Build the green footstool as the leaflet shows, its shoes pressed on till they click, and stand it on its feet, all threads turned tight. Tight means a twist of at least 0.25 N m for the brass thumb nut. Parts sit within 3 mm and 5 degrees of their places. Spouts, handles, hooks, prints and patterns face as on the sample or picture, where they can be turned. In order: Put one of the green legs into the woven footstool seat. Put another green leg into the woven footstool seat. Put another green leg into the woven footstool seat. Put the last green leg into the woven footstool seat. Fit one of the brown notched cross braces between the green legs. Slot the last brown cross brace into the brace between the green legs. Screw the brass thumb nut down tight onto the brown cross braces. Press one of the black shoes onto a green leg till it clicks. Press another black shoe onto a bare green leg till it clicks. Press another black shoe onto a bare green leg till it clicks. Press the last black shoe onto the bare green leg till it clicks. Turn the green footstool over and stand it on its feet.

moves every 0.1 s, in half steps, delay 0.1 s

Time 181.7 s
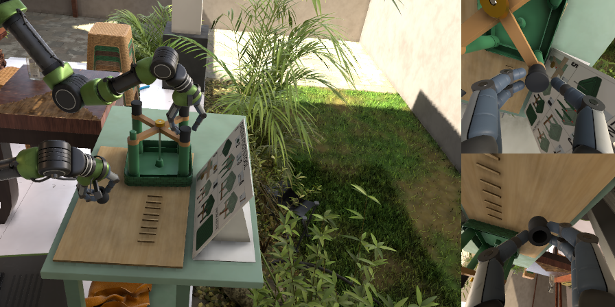C534 R426706493502589545412522459024t500480644i512521646m488520647e325685470 L480684550501600500595499531044t500531644i512471646m488470646e388669562

R553402547592496491500 L468444493462500496500t500502501
R547404541593496494500 L456444490446502495500m500499500
R542406535593496494500 L441448488430502494500i500499500
R538408530593496497500 L431448485422504494500
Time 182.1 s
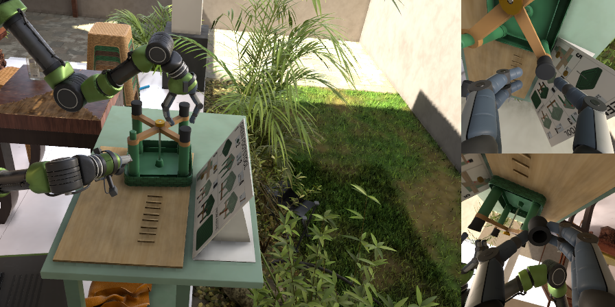C534 R435691501503558581413542473024t500480644i512521646m488520647e335687471 L475675549503598480595504531050t500534645i512467646m488467646e388669565

R535410528592496498500 L422448484417504495500
R534412525594496500500 L417446484414506496500
R534414525590494502500 L411444482413506498500
R532416528586494504500t500527488i500475489m500474488 L408442483413506498500
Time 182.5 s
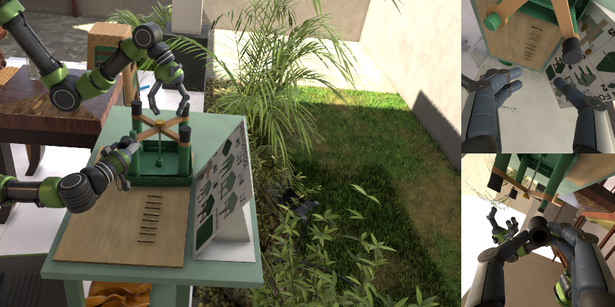C534 R440676507501514599414551494024t500480644i512521646m488520647e340688470 L464667546505581441596513525050t500534645i512467646m488467646e380675574

R527424535573494505500 L408442480413504500500
R520438542557496504500 L411444475420504502500
R511456541537498503500 L426456468431504503500
R506472535521500502500 L443470460448504502500
